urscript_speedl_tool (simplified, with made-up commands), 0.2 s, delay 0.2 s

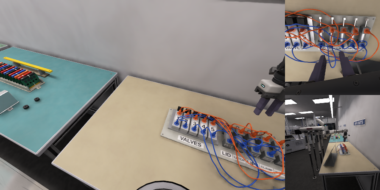R 455 375 305, -3 99 -17, 99 0 -13, 31. Base. Camera 592, 0 69 73, 100 0 0

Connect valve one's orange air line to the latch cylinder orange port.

speedl(in_tool([-0.003, 0.000, -0.018, 0.00, 0.00, 0.00]), a=5)
rq_move(40)
set_base([0.000, 0.000, 0.00])
